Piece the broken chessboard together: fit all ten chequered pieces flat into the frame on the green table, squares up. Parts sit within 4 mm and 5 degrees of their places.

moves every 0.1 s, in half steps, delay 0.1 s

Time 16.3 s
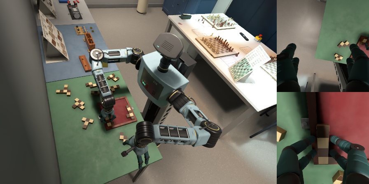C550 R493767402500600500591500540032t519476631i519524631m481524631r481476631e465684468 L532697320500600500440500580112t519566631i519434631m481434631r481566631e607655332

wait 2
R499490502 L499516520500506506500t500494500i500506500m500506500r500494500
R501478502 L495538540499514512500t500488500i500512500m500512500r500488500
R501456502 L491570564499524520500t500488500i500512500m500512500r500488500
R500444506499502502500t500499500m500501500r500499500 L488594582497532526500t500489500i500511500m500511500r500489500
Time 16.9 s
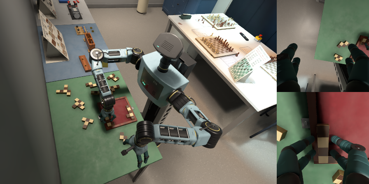C550 R493765402500600500591500540034t519475631i519525631m481525631r481475631e465683468 L531701324496600500444498583101t519558631i519441631m481441631r481559631e610658331

R489450524500520500500e494472531 L487610592496536530500t500489500i500511500m500511500r500489500
R479468548500540500500e490478553 L486618598495538532500t500489500i500511500m500511500r500489500
R466484580500570500500e488480584 L485622600495538534500t500489500i500511500m500511500r500489500
R455492604500590500500 L485624602493538533500t500499500i500501500m500501500r500499500
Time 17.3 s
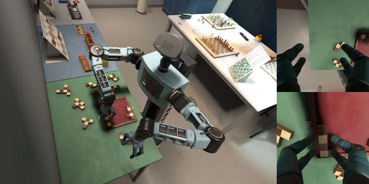C550 R490758408500600500598500522035t519474631i519525631m481526631r481475631e463679477 L528722340478597499465493594072t519543631i519455631m481455631r481545631e616666329

R449498619500606500500 L485626602491538535500t500493500i500511500m500511500r500489500e504566486
R446500624501610498500 L485628602489536534500t500497500i500504500m500504500r500496500e495562482
R445504626502612499500 L485630600489536534500e473566484
R447506626502612499500 L484628597487534534500t500494499i500509499m500509499r500491499e457564484
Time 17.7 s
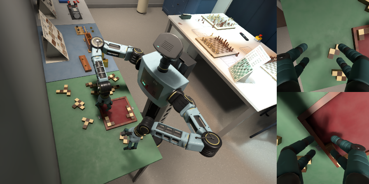C550 R482757425500600499595500469035t519474631i519525631m481526631r481475631e463679499 L525741354462593499484495599061t519539631i519461632m481461632r481539632e614676326

R447508626502614501500 L490606582490528528500t500500499i500500499m500500499r500500499e462562488
R447508626502614501500 L496576561494520521500t500501500e473554493
R447512626502614501500 L503542536496512514500i500497500m500497500r500503500
R448514623502608499500 L504520518
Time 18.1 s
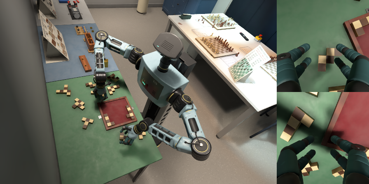C550 R473758446500600499557499418035t519474631i519525631m481526631r481475631e472683523 L523757366449586500499500600059t519538631i519463631m481463631r481537631e609685324

R461514599502588501500
R472512571504562501500
R486508538504534501500
R493504517502516501500
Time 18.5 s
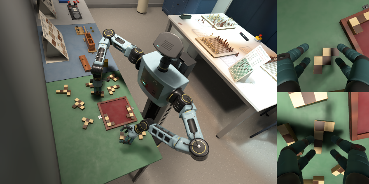C550 R466761462500600499513499401035t519474631i519525631m481526631r481475631e481687535 L523759368447585500501500600061t519539631i519462631m481462631r481538631e609686324

R498502506
hold
hold
hold
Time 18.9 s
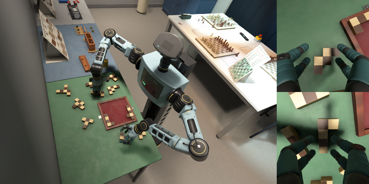C550 R465761463500600500508500400035t519474631i519525631m481526631r481475631e481687535 L523759368448585500501500600061t519539631i519462631m481462631r481538631e609686324

hold
hold
R502498499
L504498501
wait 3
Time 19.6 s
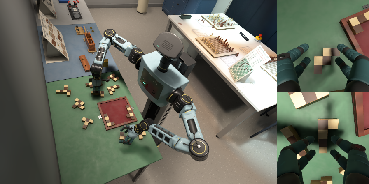C550 R466761462500600500508500400035t519474631i519525631m481526631r481475631e481687535 L523759368448585500501500600061t519539631i519462631m481462631r481538631e609686324

R502514501
R502530501500498500500
R502540501
R502540501
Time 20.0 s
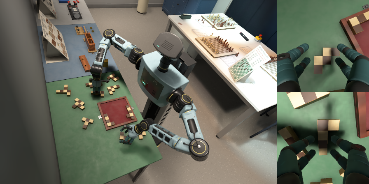C550 R466765462500600500509500400035t519474631i519525631m481526631r481475631e480687534 L523759368448585500501500600061t519539631i519462631m481462631r481538631e609686324

R502530501
R502518501t500506500i500494500m500494500r500506500
R502510501t500512500i500488500m500488500r500512500
Rr500512500
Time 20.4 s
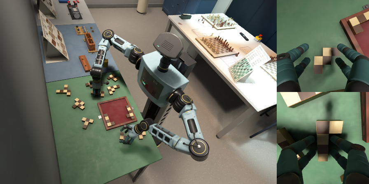C550 R466769462500600500509500400026t519479631i519521631m481522631r481479631e479688533 L523759368448585500501500600061t519539631i519462631m481462631r481538631e609686324

R502502501t500502499i500495499m500496499r500504499
Rt500503498i500492496m500493497r500507497
Rt500504497i500490495m500491496r500509496
Ri500491496m500492497r500509497
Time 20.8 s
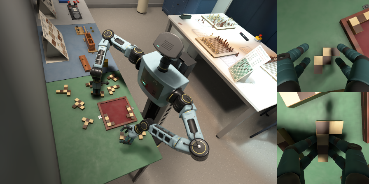C550 R466770462500600500509500400021t519481630i519518631m481518631r481481631e479688533 L523759368448585500501500600061t519539631i519462631m481462631r481538631e609686324

Ri500492497
R502498501
R502492501
R502482501
R502462501
R502448499500498500500
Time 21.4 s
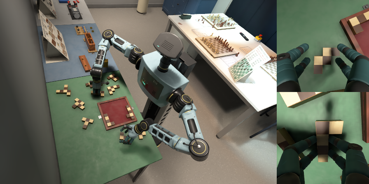C550 R466768462500600500509500400021t519481630i519518631m481518631r481481631e480688534 L523759368448585500501500600061t519539631i519462631m481462631r481538631e609686324

R508450486500480500500
R514460471500458500500
R524472451500430500500
R532480436500410500500
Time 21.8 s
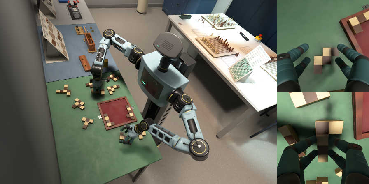C550 R467760459499600500523500403021t519481630i519518630m481518631r481481631e478686532 L523759368448585500501500600061t519539631i519462631m481462631r481538631e609686324

R536486427500396500500
R537488425500392500500
R539492424500390500500
R539496424500390500500
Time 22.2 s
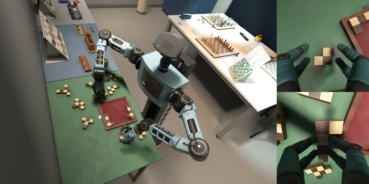C550 R472758448499600500573500432021t519481630i519518630m481518631r481481631e470684520 L523759368448585500501500600061t519539631i519462631m481462631r481538631e609686324

R539498424500390500500e463482409
R538500423498390499500
R538504423498388499500
R536510427498392499500
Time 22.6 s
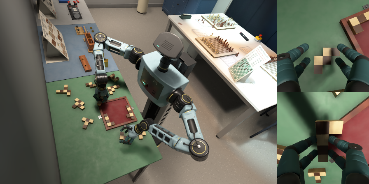C550 R479758435500600500599500490021t519481630i519518630m481518631r481481631e464681505 L523759368448585500501500600061t519539631i519462631m481462631r481538631e609685324

R530512442498414499500
R521514460498440499500
R512510478498468499500
hold
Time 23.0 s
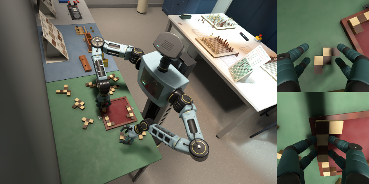C550 R483760425500600500593500537021t519481630i519518630m481518631r481481631e462682495 L523759367448585500501500600061t519539631i519462631m481462631r481538631e609685324

hold
hold
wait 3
R499498502
hold
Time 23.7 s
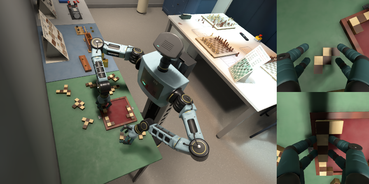C550 R483761424500600499592500540021t519481630i519518630m481518631r481481631e462682494 L523759368448585500501500600061t519539631i519462631m481462631r481538631e609685324

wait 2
R501504502
R503508503
R503512503e501498490
R502514501e500500494
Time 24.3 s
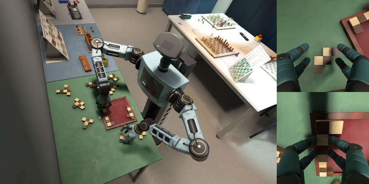C550 R483762424500600500592500540021t519481630i519518630m481518631r481481631e462683494 L523759368448585500501500600061t519539631i519462631m481462631r481538631e609685324

R502516501e500502492
R502514499
R502512499
R502510501
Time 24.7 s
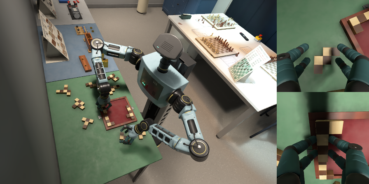C550 R484764424500600500592500540021t519481630i519518630m481518631r481481631e462683493 L523759368448585500501500600061t519539631i519462631m481462631r481538631e610687325

R502510501
R499510502
R499510502
R498510501
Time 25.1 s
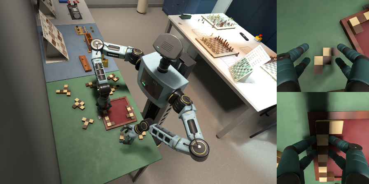C550 R483766424500600500592500540021t519481630i519518630m481518631r481481631e462684493 L523759367448585500501500600061t519539631i519462631m481462631r481538631e610686325

hold
hold
hold
Rt500504500r500509496
hold
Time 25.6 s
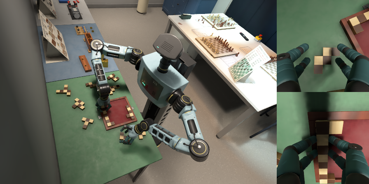C550 R483767424500600500592500540021t519481630i519518630m481518631r481481631e462684492 L523759367448585500501500600061t519539631i519462631m481462631r481538631e610687325

hold
R501500502t500502499i500496499m500496499r500505499
Rt500500499i500499500m500501500r500500501
Rt500498499i500502500m500502500r500498500
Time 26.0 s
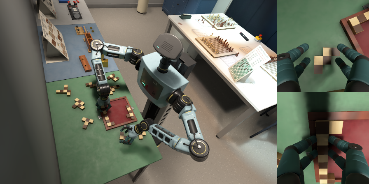C550 R483767424500600500592500540022t519481631i519518631m481519631r481481631e462684492 L523759367448585500501500600061t519539631i519462631m481462631r481538631e610687325

Rt500496500i500504500m500504500r500496500
hold
Rt500498500i500503500m500503500r500496500
Rt500499500i500503500m500503500
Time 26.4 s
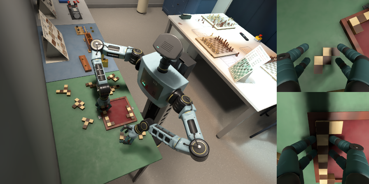C550 R483767424500600500592500540030t519477630i519523631m481523631r481476631e462684493 L523759368448585500501500600061t519539631i519462631m481462631r481538631e610687325

Rt500499500
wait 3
R502490501 L502516501
R502478501 L502530501
R501458502 L504542501
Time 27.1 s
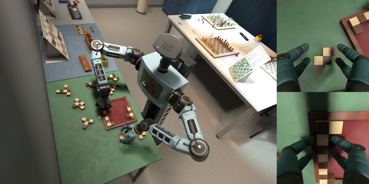C550 R483766424500600499592500540032t519476630i519524631m481525631r481475631e462684493 L523761367448585500501500600061t519539631i519462631m481462631r481538631e609687324

R497444503502502501500t500493500i500507500m500507500r500493500 L504540501
R476450504509514496500t500481500i500519500m500518500r500482500 L501530502
R451464505517532492500t500474500i500526500m500526500r500474500 L501518502t500494500i500506500m500506500r500494500
R418482511528554487500t500479500 L501510502t500488500i500512500m500512500r500488500
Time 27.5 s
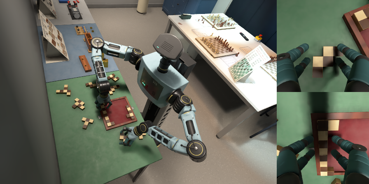C550 R481759424501600502593498536053t519465631i519534631m481534631r481466631e463681494 L523766368447585500501500600061t519539631i519462631m481462631r481538631e608690324

R393490512539570488500t500488500 L502506501t500488500i500512500m500512500r500488500
R377496516546578490500e497504441 Lt500498500i500503500m500503500r500497500
R371500517552582493500e499506419 L502502501t500499499i500505499m500507499r500493499
R371506517556582499500 Lt500498499i500506498m500510498r500490498
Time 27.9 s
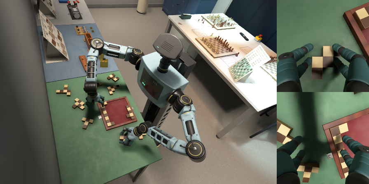C550 R461757427515596524599487489086t519448631i519551631m481551631r481449631e462682487 L523767368447585500501500600042t519530631i519471631m481468631r481532631e608690324

R375510516557578503500i500501500
R401512512548560507500
R433512511533540507500
R465508507519522507500 L502492501
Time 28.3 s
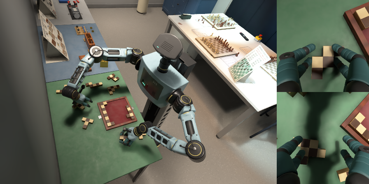C550 R444758429527587541588495453087t519448631i519551631m481551631r481449631e464687470 L523768367448585500501500600033t519526630i519477629m481469631r481532631e608690324

R486504505509510505500 L501482502
R497502503 L501462502500500500500
L496448505500498500500
L479446523500492500500
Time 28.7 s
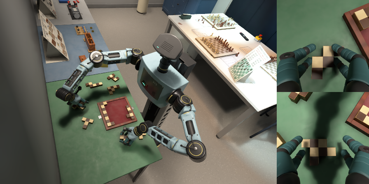C550 R441759430528585544585500447087t519448631i519551631m481551631r481449631e465688467 L523764367448585500501500600033t519526630i519477629m481469631r481532631e609688324

L458454549500482500500
L446468585500468500500
L440478614499458502500
L435490634499452502500
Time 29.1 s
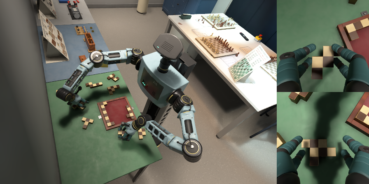C550 R441759430528585544585500447087t519448631i519551631m481551631r481449631e465688467 L515757378449586492485500599032t519526630i519478629m481469631r481532631e588688325

L432498635499452504500e290538588
L444508613501462504500
L463512581501474504500
L482510545501486502500
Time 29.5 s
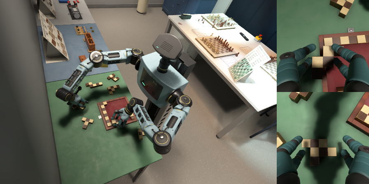C550 R441760430528585544585500447087t519448631i519551631m481551631r481449631e465689468 L506757396451585481464501593032t519526630i519478629m481469631r481532631e559694339

L495506519
hold
hold
hold
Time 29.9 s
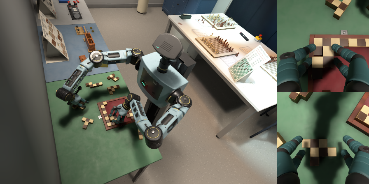C550 R441759430528585544585500447087t519448631i519551631m481551631r481449631e465689468 L504759399451585479460500592032t519526630i519478629m481469631r481532631e556695341

hold
hold
hold
R504498499
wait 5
